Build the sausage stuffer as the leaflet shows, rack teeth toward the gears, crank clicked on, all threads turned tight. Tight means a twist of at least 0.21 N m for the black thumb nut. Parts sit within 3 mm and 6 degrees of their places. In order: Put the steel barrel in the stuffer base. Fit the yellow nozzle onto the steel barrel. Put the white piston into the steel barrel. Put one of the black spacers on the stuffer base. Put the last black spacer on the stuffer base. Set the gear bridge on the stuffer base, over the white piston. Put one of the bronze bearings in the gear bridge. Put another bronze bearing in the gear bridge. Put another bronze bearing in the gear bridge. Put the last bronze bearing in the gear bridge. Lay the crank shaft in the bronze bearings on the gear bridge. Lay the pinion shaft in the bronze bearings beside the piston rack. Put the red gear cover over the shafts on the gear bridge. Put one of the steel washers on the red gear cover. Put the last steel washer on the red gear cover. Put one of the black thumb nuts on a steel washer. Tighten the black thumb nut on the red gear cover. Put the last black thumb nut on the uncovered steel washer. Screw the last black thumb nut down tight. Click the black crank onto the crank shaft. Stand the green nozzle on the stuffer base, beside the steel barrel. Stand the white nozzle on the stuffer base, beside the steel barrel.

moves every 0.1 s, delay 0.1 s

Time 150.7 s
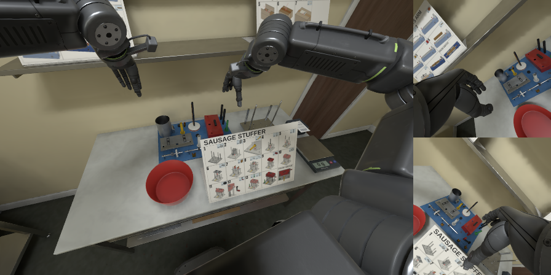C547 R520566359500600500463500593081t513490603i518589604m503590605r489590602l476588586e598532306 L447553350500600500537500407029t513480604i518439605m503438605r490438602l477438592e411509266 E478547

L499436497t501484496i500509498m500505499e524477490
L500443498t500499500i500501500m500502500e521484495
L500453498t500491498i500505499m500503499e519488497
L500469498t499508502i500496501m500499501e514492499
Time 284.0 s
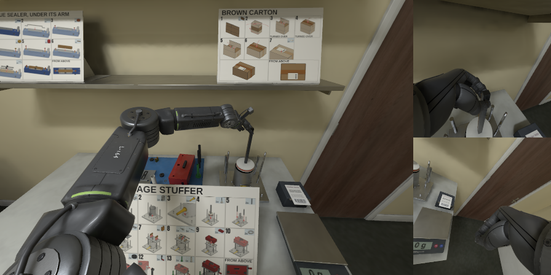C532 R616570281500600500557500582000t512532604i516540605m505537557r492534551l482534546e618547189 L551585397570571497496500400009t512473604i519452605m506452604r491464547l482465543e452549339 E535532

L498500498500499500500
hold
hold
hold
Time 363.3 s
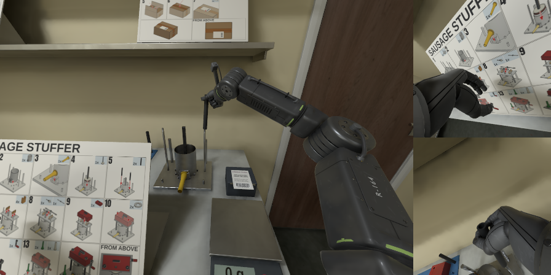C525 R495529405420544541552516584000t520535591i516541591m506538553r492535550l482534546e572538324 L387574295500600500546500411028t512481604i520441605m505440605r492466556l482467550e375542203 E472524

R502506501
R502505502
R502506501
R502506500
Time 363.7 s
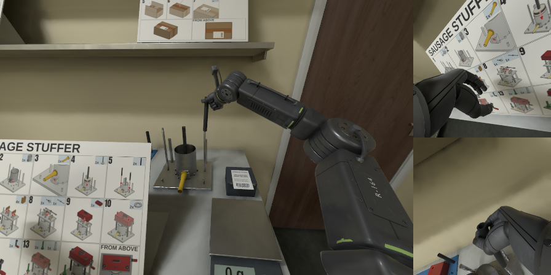C525 R495532406420544541552516584000t520535591i516541591m506538553r492535550l482534546e573539324 L387574295500600500546500411028t512481604i520441605m505440605r492466556l482467550e375542203 E472524

R501506499
R500505497501500499500
R498505496502500499500
R498504494503500498500
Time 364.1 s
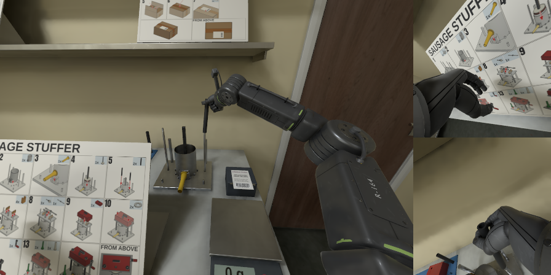C525 R496534406420544541552516584000t520535591i516541591m506538553r492535550l482534546e573540324 L387574295500600500546500411028t512481604i520441605m505440605r492466556l482467550e375542203 E472524

R498504494504500498500
R497503494504500498500
R497503494504500497500
R497503494503499497500e501498499
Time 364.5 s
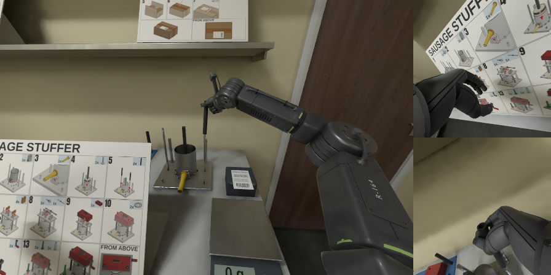C525 R495535405421544543553511584000t520535591i516541591m506538553r492535550l482534546e574541324 L387574295500600500546500411028t512481604i520441605m505440605r492466556l482467550e375542203 E472524

R498503494503499498500
R498502494503500498500
R498502495
R499501497502500499500
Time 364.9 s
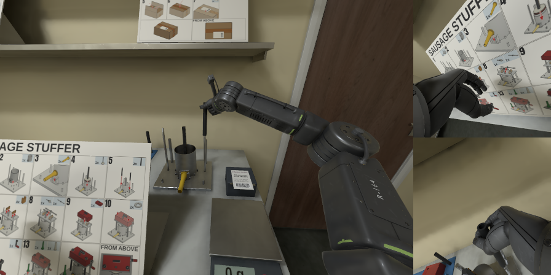C525 R494537403422545544552507585000t520535591i516541592m506538553r492535550l482534546e575540324 L387574295500600500546500411028t512481604i520441605m505440605r492466556l482467550e375542203 E472524

hold
hold
hold
R500507498
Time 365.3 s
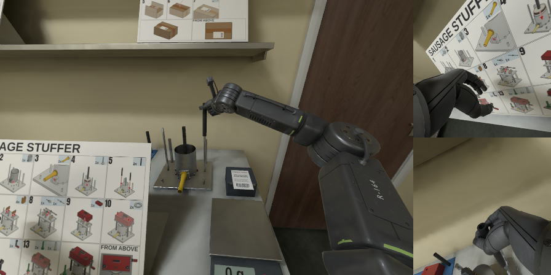C525 R493537403423545545552505585000t520535591i516541592m506538553r492535550l482534546e575541324 L387574295500600500546500411028t512481604i520441605m505440605r492466556l482467550e375542203 E472524

R500515498
R500526499
R501534499
R501539499
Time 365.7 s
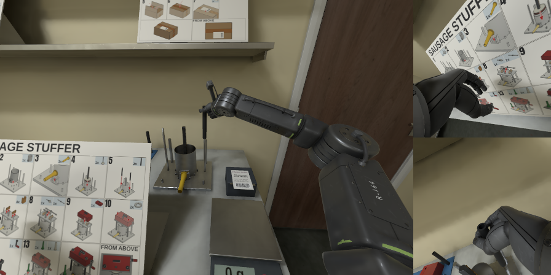C525 R493541403423545545552505585000t520535591i516541592m506538553r492535550l482534546e576542324 L387574295500600501546500411028t512481604i520441605m505440605r492466556l482467550e375542203 E472524

R501541499e505514501
R500541499e504513501
R500541498e503512501
R500541498
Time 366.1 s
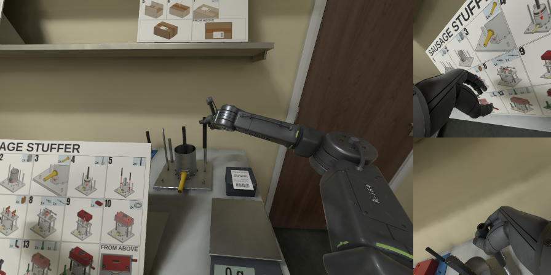C525 R493554403423545545553505585000t520535591i516541592m506538553r492535550l482534546e578547324 L387574295500600500546500411028t512481604i520441605m505440605r492466556l482467550e375542203 E472524

R500541498
R501541498
R501541498
R501542498
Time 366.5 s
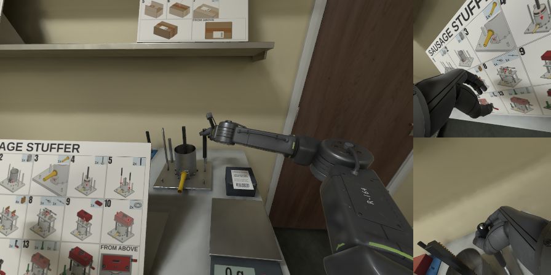C525 R493567402423545545552505585000t520535591i516541592m506538553r492535550l482534546e579552324 L387574295500600500546500411028t512481604i520441605m505440605r492466556l482467550e375542202 E472524

R500541498500500501500
R500536498e498511502
R500529498e498510502
R500519498e497506502
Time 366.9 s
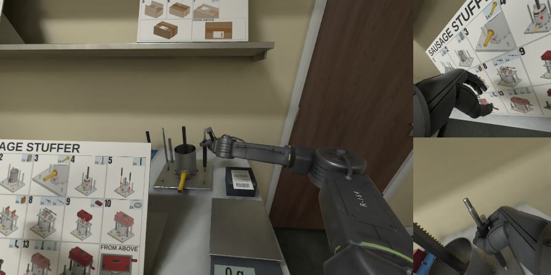C525 R493581402422544545552505585000t520535591i516541592m506538553r492535550l482534546e579557325 L388574295500600500546500411028t512481604i520441605m505440605r492466556l482467550e375542202 E472524

hold
hold
hold
hold
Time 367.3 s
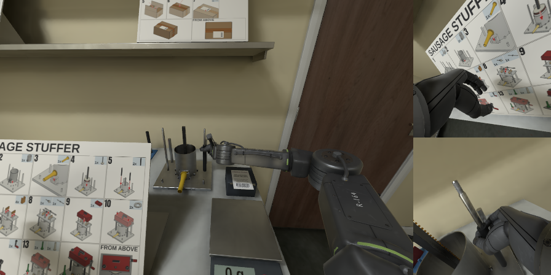C525 R493586402422544545552505585000t520535591i516541592m506538553r492535550l482534546e579559325 L388574295500600500546500411028t512481604i520441605m505440605r492466556l482467550e375542202 E472524

hold
R501500498
R501501498
R501503498
R501505498t497509494i502493494
R501506498500501500500m500499503r500500501
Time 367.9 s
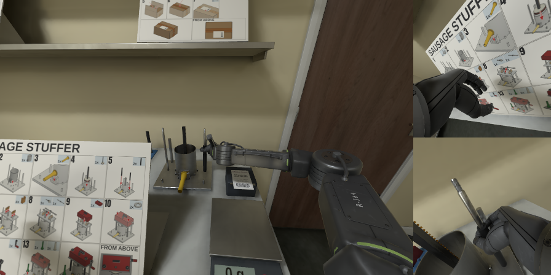C525 R493586402422544545552505585000t520536591i516541591m506538553r492535550l482534546e579559325 L388574295500600500546500411028t512481604i520441605m505440605r492466556l482467550e376542202 E472524

R501506498i502492493
R501505498t497512491i503489491
R501499499500500500500t496511493i502491493
R501498499t496509494i502492494
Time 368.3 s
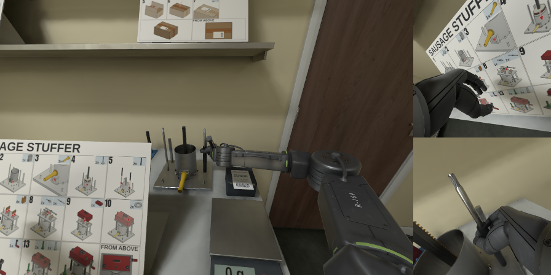C525 R493588403423544545553505585000t520536591i516541591m506538553r492535551l482534546e579560325 L388574295500600501546500411028t512481604i520441605m505440605r492466556l482467550e376542203 E472524

hold
Rt496508494i502493494m500499504
Ri502492494r500499500
Rt496510493i502491493
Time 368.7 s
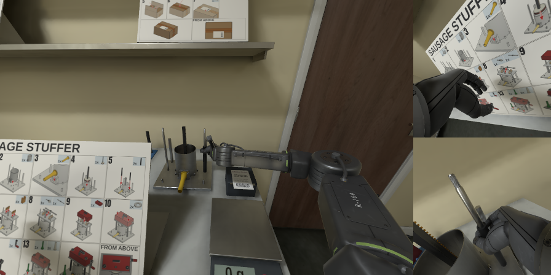C525 R493588402423544545552505585000t520536591i516541592m506538554r492534551l482534546e579560325 L388574295500600500546500411028t512481604i520441605m505440605r492466556l482467550e375542202 E472524

Rt497508494i502493494m500500502l501499501
Rt495499498i500503498m500498504r500500502l501499502
Rt494486500i498516500m500499505r500499503l501499503
Rt493482499i497521500m500499508l500499502
R500499498t494482499i498520500m500500508r500499502
Rt496487499i499509500m500500507r500500502l500500502
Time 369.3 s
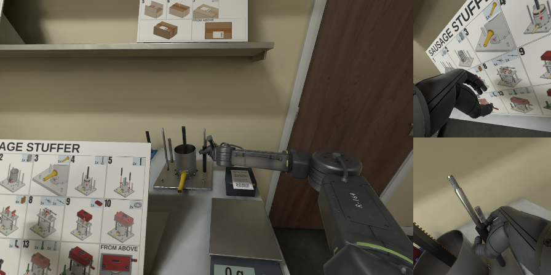C525 R493587402423544545553505585013t515521591i514558591m505537558r492533554l482533548e579560325 L387574295500600501546500411028t512481604i520441605m505440605r492466556l482467550e375542203 E472524

Rt499496500i500502500m500500505l500500501
Rt500501500m500500505l500500501
Rt501503500
Rm499500504
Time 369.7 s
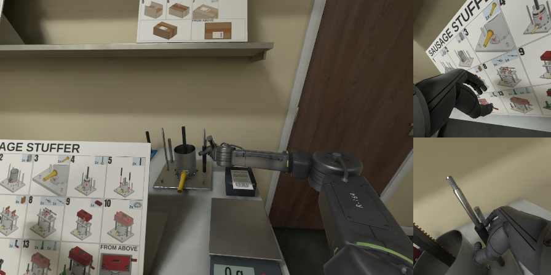C525 R494587402423544545553505585022t513515591i514563591m506536562r492534555l482533550e579560325 L387574296500600500546500411028t512481604i520441605m505440605r492466556l482467550e375542203 E472524

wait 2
Li500499501
Lt500506502i499492502m499507496
Lt500516502i496482502m499516484
Lt501524500i496475499m500522469
Lt501522497i495479496m501515464
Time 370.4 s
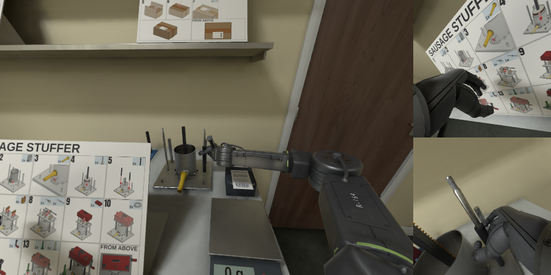C525 R494587402423544545553505585021t513516591i514563591m505536562r492534555l482532550e579560325 L387574296500600500546500411035t512488606i519431607m504449599r492466556l482467550e375542203 E472524

Li496489497m501506476
Rm501501503 Lm500501491
Lt500503499m500500497
Lm500500498
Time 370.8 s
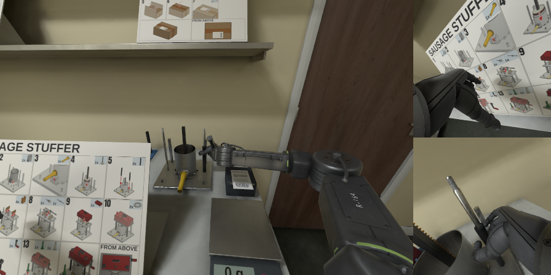C525 R494587402423544545553505585021t514516591i514563591m505536562r492534555l482532550e579560325 L387574296500600500546500411058t513509604i513412604m505464564r492466556l482467550e375542203 E472524

Rm500500502
R498499499 Lt500493501i500502500
R505495494 Lt500489498i500507501
R513490489500500499500 Lt500486493i500512494
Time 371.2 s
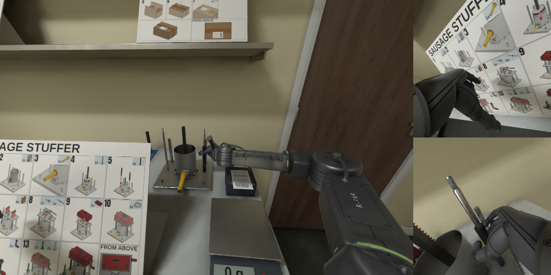C525 R494587402423544545553505585021t514516591i514563591m506537563r492534555l482532550e579560325 L387574296500600500546500411059t513509603i513412604m505463563r492466556l482467550e375542203 E472524

R521484481501497495500 Lt500486487i500515487
R525480474501493491500m500500499 Lt500489489i500512487
R521482472500489486500m500500498 Lt500492493i500509492
R514486473500486483500 Lt500497499i500502500m500500499r500500499
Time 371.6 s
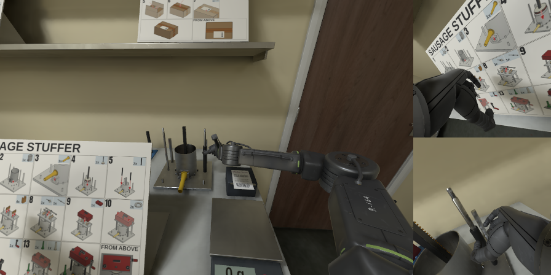C525 R499584397423547544551503586021t514516591i514563591m505537564r492534555l482532550e586559321 L388574295500600500546500411031t513491593i513430593m505464563r492466556l482467550e376542203 E472524

R507490475500484481500 Lt500498500i500502500m500500499r500500499
R503492476500483480500 Lt500496499i500504499
R503492477500483480500 Lt500491498i501510497m500500498r500500498l500500499
R502492477500483480500 Lt500499499i500502499m500500501r500500501l500500501
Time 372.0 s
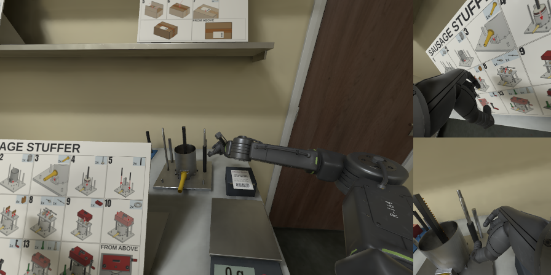C525 R503580389428562532536494593021t514516591i514563591m506537563r492534555l482532550e592556316 L387574296500600500546500411025t513486591i513435592m505463562r492466555l482467550e375542203 E472524

R502493477500483480500e504489495 Lt500502500i500497500r500500501
R502493477500483480500 Li499495501
R502493476500483480500
R502493476499483479500
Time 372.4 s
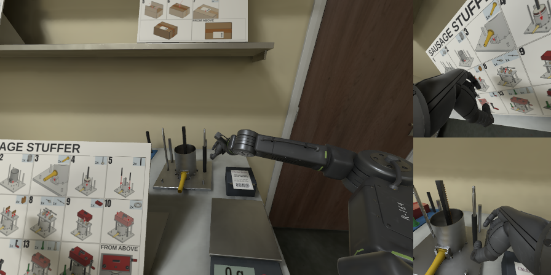C525 R504579381439577519516488598021t514516591i514563591m506537563r492534555l482532550e594554314 L387574296500600500546500411023t513485590i513436591m505464563r492466555l482467550e375542203 E472524

R501493476499483479500
R500493476500483479500
R501493476500484480500
R501493476500484480500
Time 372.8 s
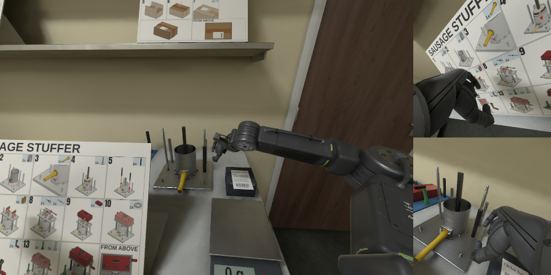C525 R505577374456589509495487599021t514516591i514563591m506537563r492534555l482532550e594551314 L387574296500600500546500411024t513485590i513435591m505463563r492466555l482467550e375542203 E472524

R501493476500484480500
R501494476500483480500
R501494476500483480500
R501494477499484480500
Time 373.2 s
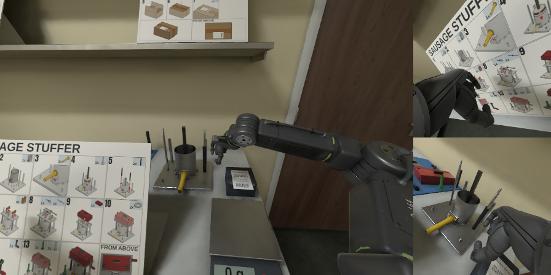C525 R505576366476597503474490596021t514516591i514563591m506537563r492534555l482532550e592548315 L387574296500600500546500411024t513485590i513435591m505463563r492466555l482467550e375542203 E472524

R501495479499486482500
R500496482499488485500e492485502
R501497488500492490500
hold
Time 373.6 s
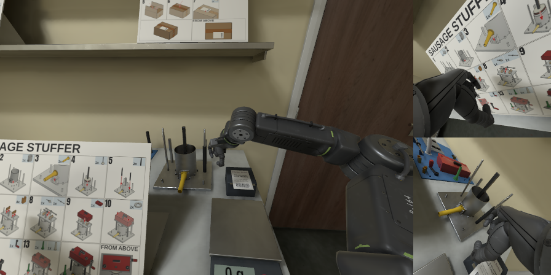C525 R506574359496600500458498591021t514516591i514563591m506537563r492534555l482532550e590545316 L387574296500600500546500411024t513485590i513435591m505463563r492466555l482467550e375542203 E472524

hold
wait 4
L500500500
hold
hold
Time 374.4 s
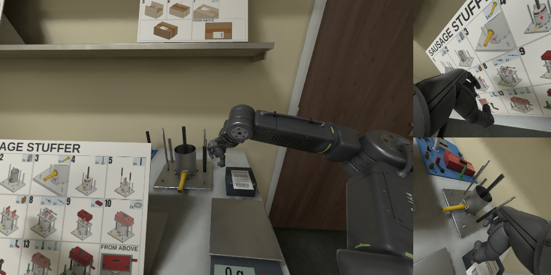C525 R507574358501600501454500589021t514516591i514563591m506537563r492534555l482532550e589543315 L387574296500600501546500411024t513485590i513435591m505463563r492466555l482467550e375542203 E472524

hold
hold
R500499499 L500498499
R500496499 L500496499
R500492499e499492500 L500492499e500493501
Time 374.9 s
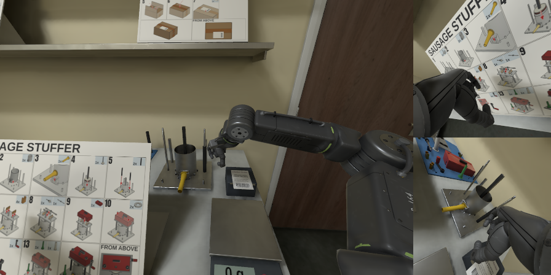C525 R506574358501600501454500589021t514516591i514563591m506537563r492534555l482532550e589543315 L387574296500600500546500411024t513485590i513435591m505463563r492466555l482467550e375542203 E472524

R500487499e499486500 L501488499e500487501
R501483499e500481500 L501483499e500482501
R501479499e500478501 L501479499e500478501
R501474499e499475501 L500474499e500474501
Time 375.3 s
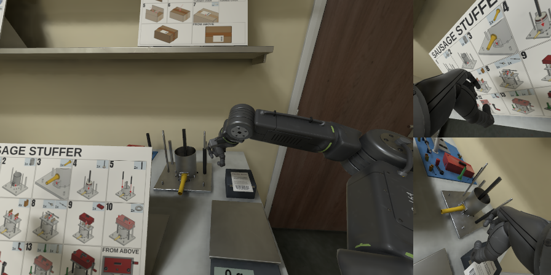C525 R506574358501600501454500589021t514516591i514563591m506537563r492534555l482532550e589543315 L387574296500600500546500411024t513485590i513435591m505463563r492466555l482467550e375543203 E472524

R500470499e499472501 L500470499e500472501
R500466499e498470501 L500466499e500470501
R500465499e498469500 L501465499e500469501
R501467499e499470500 L501467499e500470501
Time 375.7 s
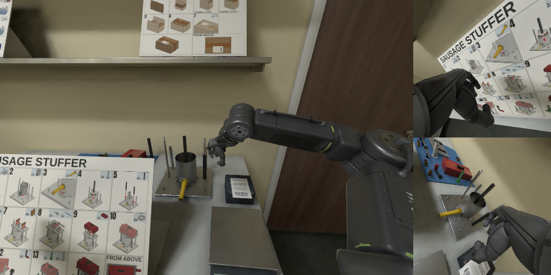C525 R506573358501600500454500589021t514516591i514563591m506537563r492534555l482532550e589543315 L387573296500600500546500411024t513485590i513435591m505463563r492466555l482467550e375543203 E472524

R501470499e499471500 L501470499e500471501
R501472499e499472501 L501472499e500472501
R500472499e499472501 L500472499e500472501
R500471499e499472501 L500471499e500472501
